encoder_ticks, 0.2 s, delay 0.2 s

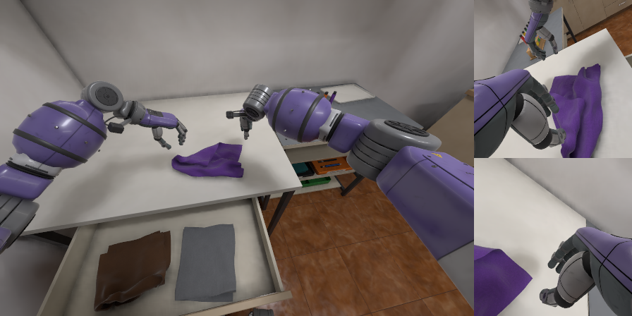R joints 97 19 -81 71 44 -62 52, 661 -31 915, 3 0 -100, 99 12 3, 36, tips 15 21 124, 21 72 126, 4 73 126, -12 73 122. L joints 71 46 -36 87 83 -74 -37, 558 217 950, 2 -4 -100, -51 86 -4, 28, tips 16 -25 124, 21 -66 125, 4 -69 125, -12 -73 122. Torso joints 447. Base. Head 0 49. Camera 158 0 1329, 66 0 -75, 0 -100 0
3151,2261,1127,2854,2547,1345,2644,36,15,21,124,21,72,126,4,73,126,-12,73,122,2859,2572,1638,3035,2987,1206,1631,28,16,-25,124,21,-66,125,4,-69,125,-12,-73,122,447,0,0,2048,2049,2602

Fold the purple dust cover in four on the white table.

3124,2159,1122,2713,2511,1364,2678,36,15,21,124,21,73,126,4,72,126,-13,73,122,2893,2450,1576,2913,2954,1204,1527,35,15,-21,124,21,-72,126,4,-72,126,-12,-73,122,447,0,0,2048,2050,2602
